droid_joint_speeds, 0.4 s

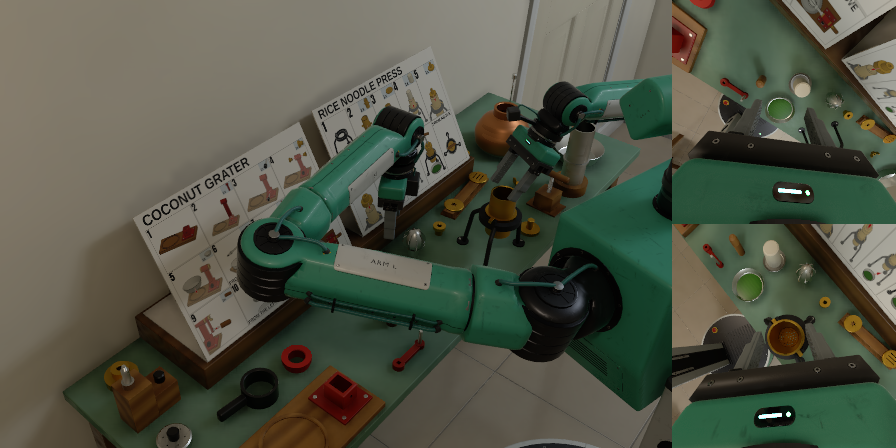R joints 86 51 -79 129 -89 66 3, 462 -87 198, 13 50 -85, 97 -25 0, 62. L joints 102 50 -90 120 -79 94 -65, 484 201 220, 1 -1 -100, 70 -72 1, 64. Torso joints 541. Base. Camera -373 916 1111, 64 -44 -63, -56 -83 0

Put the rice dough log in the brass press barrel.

[0.16, 0.09, 0.03, -0.10, 0.24, 0.27, -0.18, 0.51, -0.23, -0.19, -0.22, -0.09, -0.32, -0.28, 0.10, 0.42, -0.001, 0.000, 0.000, 0.000]
